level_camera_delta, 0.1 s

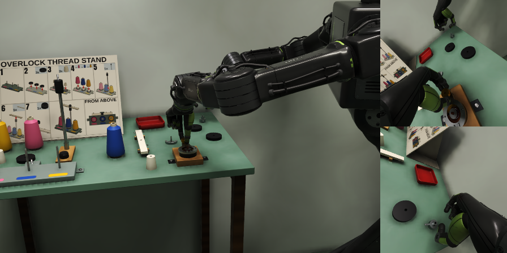R 38 479 1513, -9 100 3, -90 -9 42, 17, tips 17 25 107, 18 70 108, 6 44 74, -10 40 66, -22 39 60. L -21 473 1196, 1 100 0, 24 -1 -97, 17, tips 15 -31 124, 24 -62 125, 6 -64 125, -10 -40 61, -21 -40 54. Base. Camera 1332, 0 34 94, 100 1 0

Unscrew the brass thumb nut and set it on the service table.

R500500500500500500501t500499500i501500499m500500499r500500500l501500500 L501501500500466500485t503482495i499507498m500509497r500500498l500500498 B500500500
